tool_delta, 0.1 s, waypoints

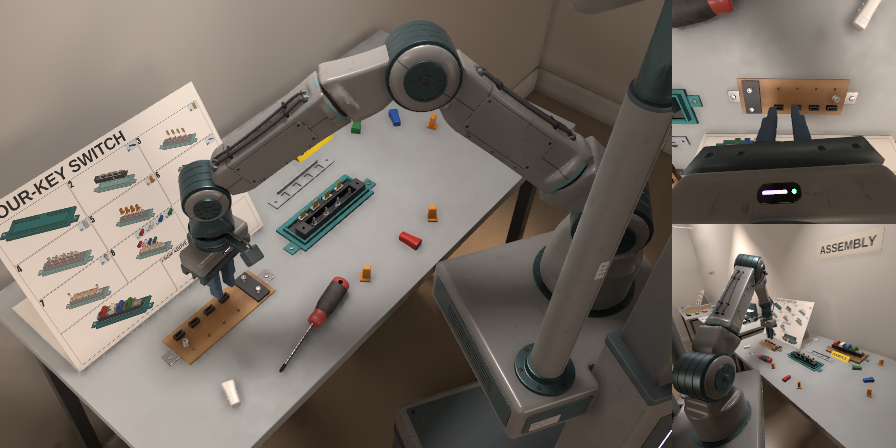R -182 1006 764, 1 100 0, -58 1 -82, 20. Base. Camera 1076, 0 75 67, 100 -1 0

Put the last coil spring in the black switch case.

R495586502499499508500 B500500500
